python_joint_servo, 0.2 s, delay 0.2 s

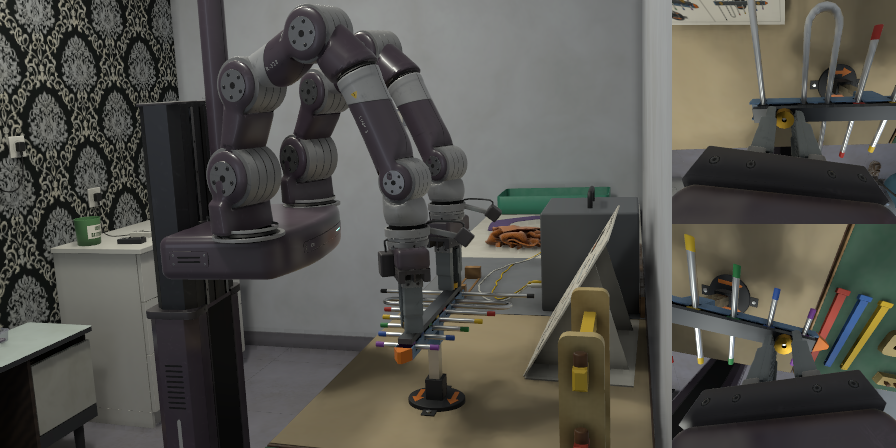R joints 20 13 39 103 -1 25 141, 370 -302 184, 0 -1 -100, 35 -94 1, 24. L joints -32 27 27 95 0 31 -165, 393 -23 181, 0 0 -100, -30 -95 0, 24. Torso joints 753. Base. Camera 596 -1480 535, -27 95 -16, 96 27 -6
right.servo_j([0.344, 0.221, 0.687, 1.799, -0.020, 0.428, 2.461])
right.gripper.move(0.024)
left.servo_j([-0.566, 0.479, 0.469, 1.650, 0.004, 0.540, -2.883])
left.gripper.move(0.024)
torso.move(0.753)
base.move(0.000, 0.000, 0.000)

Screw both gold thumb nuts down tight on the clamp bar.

right.servo_j([0.343, 0.220, 0.688, 1.800, -0.024, 0.425, 2.466])
right.gripper.move(0.000)
left.servo_j([-0.566, 0.480, 0.468, 1.648, 0.003, 0.543, -2.882])
left.gripper.move(0.038)
